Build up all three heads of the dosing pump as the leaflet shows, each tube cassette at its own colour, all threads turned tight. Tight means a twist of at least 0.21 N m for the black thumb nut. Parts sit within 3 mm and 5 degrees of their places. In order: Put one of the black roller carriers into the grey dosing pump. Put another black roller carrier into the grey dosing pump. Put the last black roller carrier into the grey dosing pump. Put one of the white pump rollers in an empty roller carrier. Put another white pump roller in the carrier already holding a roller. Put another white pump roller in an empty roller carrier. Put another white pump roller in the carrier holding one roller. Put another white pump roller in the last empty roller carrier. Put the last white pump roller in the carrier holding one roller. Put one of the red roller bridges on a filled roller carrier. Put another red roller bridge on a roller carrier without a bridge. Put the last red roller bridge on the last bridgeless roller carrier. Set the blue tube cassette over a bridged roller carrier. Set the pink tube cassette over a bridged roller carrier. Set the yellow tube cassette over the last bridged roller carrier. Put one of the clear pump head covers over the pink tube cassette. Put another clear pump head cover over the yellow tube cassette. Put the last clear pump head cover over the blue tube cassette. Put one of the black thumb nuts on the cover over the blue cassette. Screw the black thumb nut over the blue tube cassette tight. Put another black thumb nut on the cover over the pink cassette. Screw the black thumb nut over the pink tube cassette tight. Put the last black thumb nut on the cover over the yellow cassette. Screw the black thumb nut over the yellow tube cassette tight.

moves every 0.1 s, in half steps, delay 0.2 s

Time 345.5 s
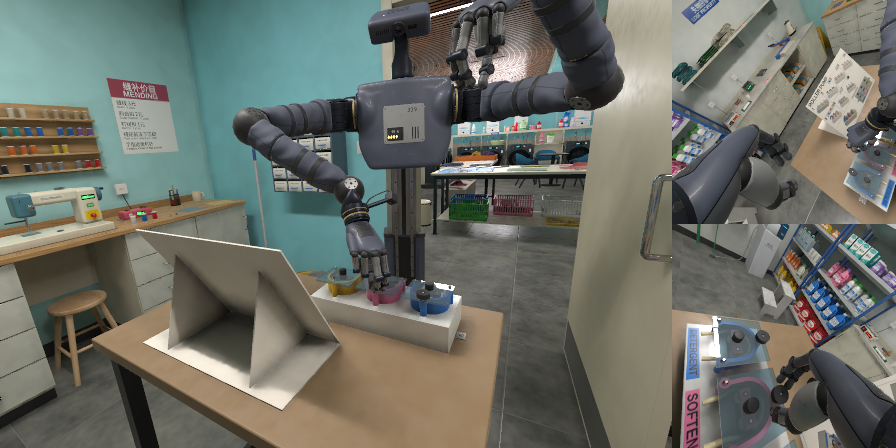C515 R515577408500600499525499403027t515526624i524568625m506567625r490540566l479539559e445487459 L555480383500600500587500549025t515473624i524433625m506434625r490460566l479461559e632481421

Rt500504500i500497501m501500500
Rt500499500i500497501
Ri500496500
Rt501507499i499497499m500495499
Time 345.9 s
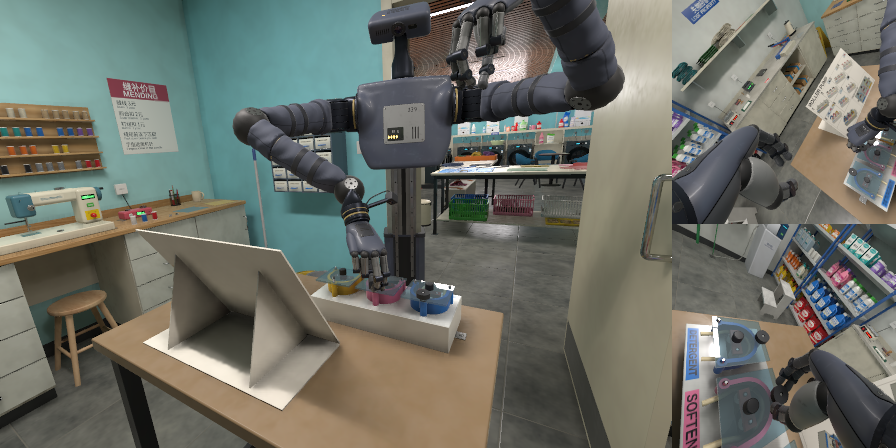C515 R515577408500600499525499403023t515527624i524565626m507566626r490540566l479539559e445487459 L555480383500600500587500549025t515473624i524433625m506434625r490460566l479461559e632481421

Rt502520494i498491496m499490496r500501498l500501498
Rt503526492i498488496m499487495r500500497l501500497
R499500503500506500500l501500497
R500500500500536500500t503524491i498487496r500500497l501500497
R500500500502568499500t503524491m500488495r500500497e529532482
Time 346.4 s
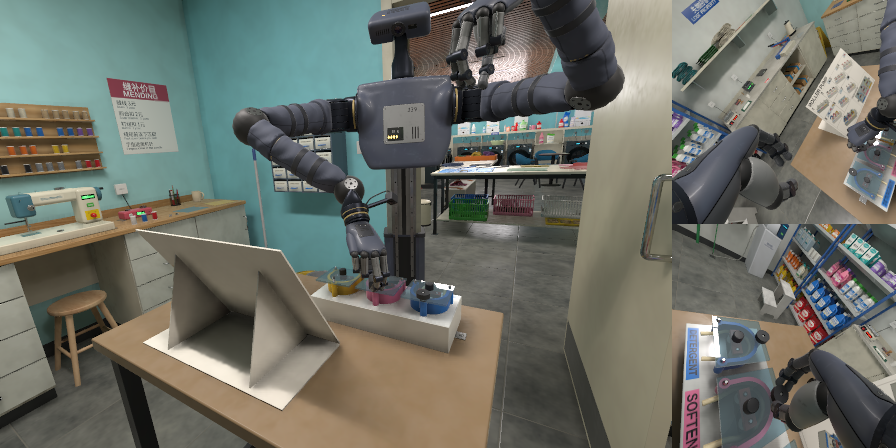C515 R515577408500600499524499403019t515530624i524564625m506563625r491540563l479539557e445487459 L555480383500600500587500549025t515473624i524433625m506434625r490460566l479461559e632481421

R500500500500584500500t504528489i497485495m499486494l500500498
R500500500501588502500t505530487i497483494m499484493r499500497l500500498e552536470
R500500500501588502500t506533486m499483492l500500498
R498500501501582502500r500501497l500501498
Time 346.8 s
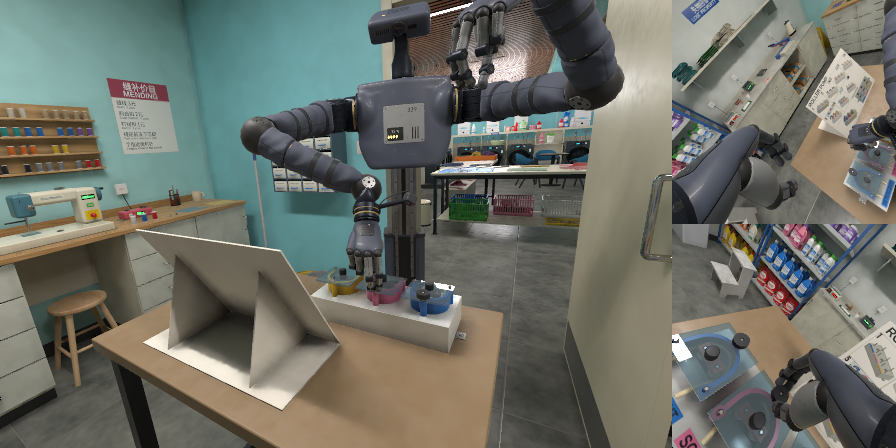C515 R515577408501600500468500405018t513530624i524564625m506564625r490540560l479539554e453495455 L556480383500600500587500549025t515473624i524433625m506434625r490460566l479461559e632481421

R498498501500552500500t508532486r500501498
Rt510532486l500501499
hold
Rr500501499l500501499
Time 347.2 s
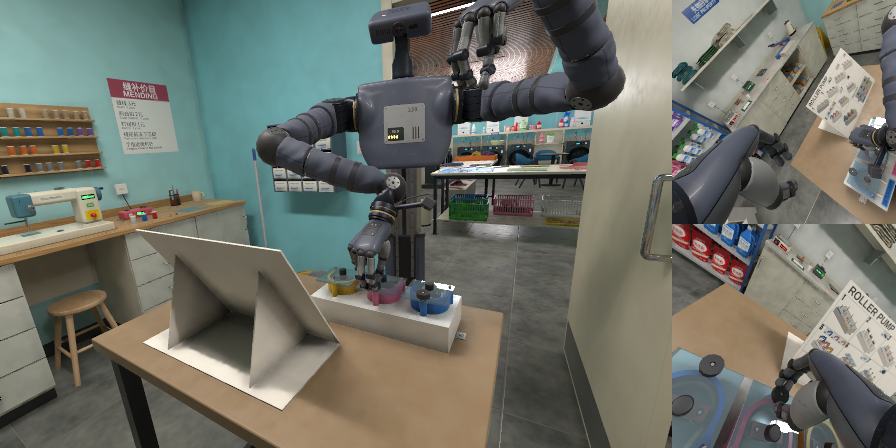C515 R515577408500600500434500425017t510531624i524563625m507564625r490541557l479540552e460501452 L556480383500600500587500549025t515473624i524433625m506434625r490460566l479461559e632481421

R498498501501506502500
R498500501501538502500t511533486r500501499l500501499e526512490
R498500501500570500500
R498498501500584500500e552534487
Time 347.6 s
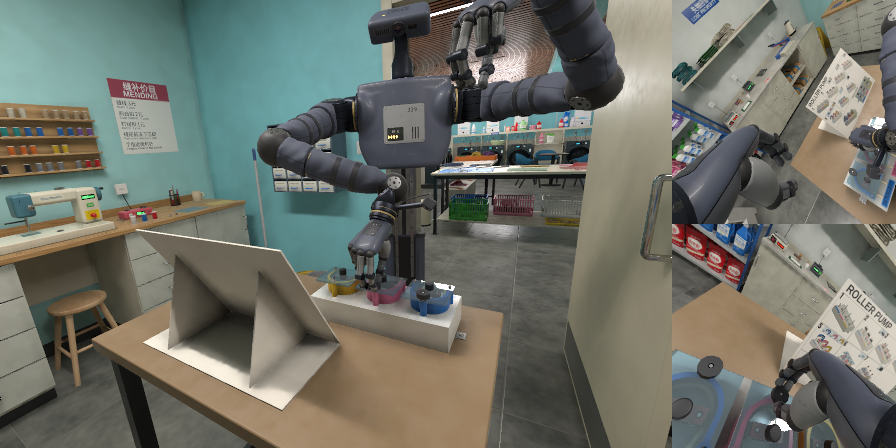C515 R515577408500600500426500432018t511530624i524563625m507564625r490542556l478541551e462502451 L555480383500600500587500549025t515473624i524433625m506434625r490460566l479461559e632481421

R498498501500588500500t512533485r499501499
R496500502500588500500e553532492
R497500504500582500500
R497498504500554500500t516533485m498482491
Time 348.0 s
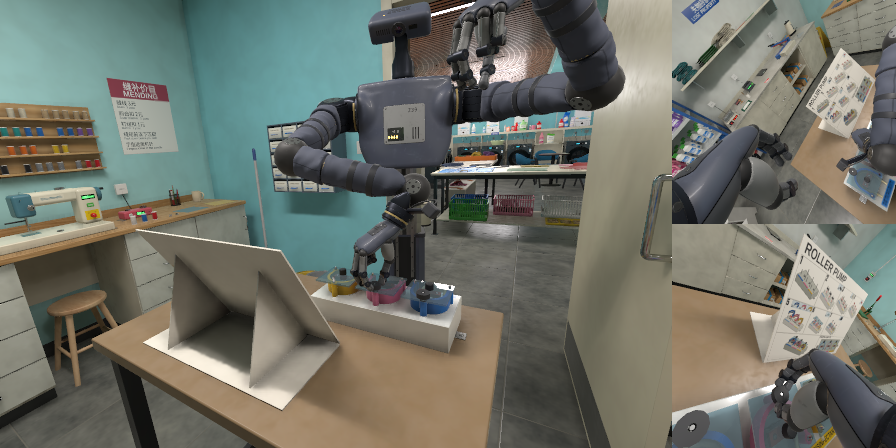C515 R515577408500600500400500496017t508531623i524561625m507564625r490543556l478542551e473509449 L556480383500600500587500549025t515473624i524433625m506434625r490460566l479461559e632481421

hold
hold
R498498505500524500500t519534485
R499498503500544500500e521506497
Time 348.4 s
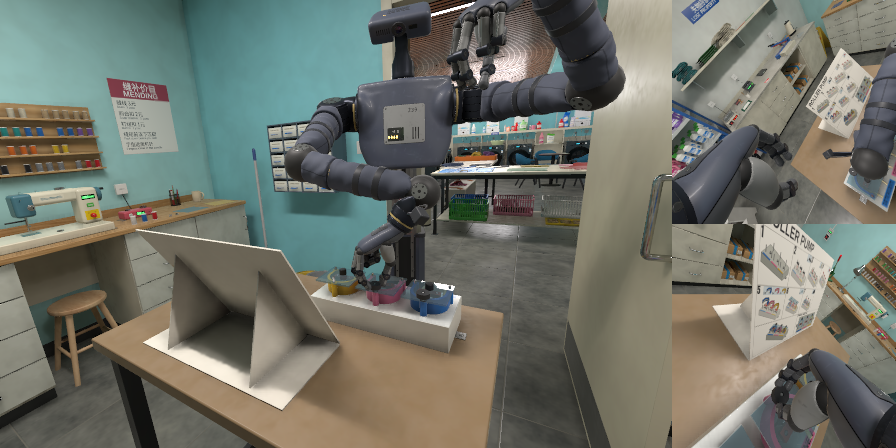C515 R515577408500600500401500512017t508531623i524561625m506564625r490543556l478542551e477511449 L555480383500600500587500549025t515473624i524433625m506434625r490460566l479461559e632481421

R499498503500534500500
Rt520534484
hold
hold
